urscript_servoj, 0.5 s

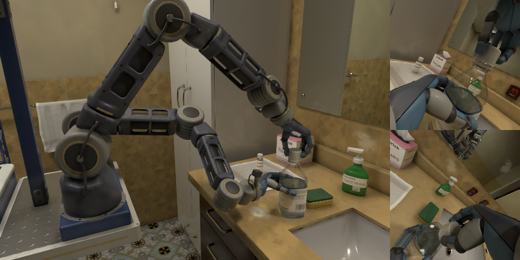R joints 12 30 5 101 -37 15 44, 776 -228 207, 0 1 -100, 94 -34 -1, 28, tips 13 18 104, 19 57 105, 2 60 106, -11 53 102. L joints -5 92 63 92 7 -99 19, 771 -227 98, 83 -53 -18, -55 -83 -8, 65, tips 13 4 105, 18 -74 106, 3 -73 106, -11 -72 102. Torso joints 549. Camera 208 -820 519, 37 88 -29, 92 -39 -3
servoj([0.2131, 0.5276, 0.0872, 1.7712, -0.6435, 0.2607, 0.7728]) # right
rq_move(166) # right
set_thumb([0.013, 0.018, 0.104]) # right
set_index([0.019, 0.057, 0.105]) # right
set_middle([0.002, 0.060, 0.106]) # right
set_ring([-0.011, 0.053, 0.102]) # right
servoj([-0.0844, 1.6076, 1.0988, 1.5989, 0.1266, -1.7203, 0.3251]) # left
rq_move(49) # left
set_thumb([0.013, 0.004, 0.105]) # left
set_index([0.018, -0.074, 0.106]) # left
set_middle([0.003, -0.073, 0.106]) # left
set_ring([-0.011, -0.072, 0.102]) # left
set_torso([0.549])

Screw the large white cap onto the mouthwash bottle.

servoj([-0.1870, 0.6288, -0.2975, 1.6133, -0.6259, 0.6625, 1.4764]) # right
rq_move(210) # right
set_thumb([0.014, 0.036, 0.099]) # right
set_index([0.017, 0.046, 0.102]) # right
set_middle([0.003, 0.051, 0.103]) # right
set_ring([-0.010, 0.052, 0.102]) # right
servoj([-0.0841, 1.6058, 1.0987, 1.5996, 0.1276, -1.7228, 0.3245]) # left
rq_move(96) # left
set_thumb([0.012, -0.014, 0.107]) # left
set_index([0.017, -0.059, 0.105]) # left
set_middle([0.003, -0.067, 0.105]) # left
set_ring([-0.011, -0.069, 0.102]) # left
set_torso([0.548])
